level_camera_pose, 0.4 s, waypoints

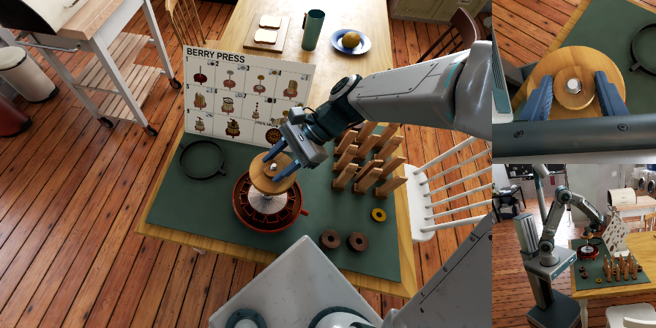R 64 499 267, -62 74 -26, -39 0 92, 46. Base. Head 52 61. Camera 763, 0 87 49, 100 0 0
R516625317438574474461500592046 B500500500 E500500

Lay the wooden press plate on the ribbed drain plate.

R516646317438574474461500592036
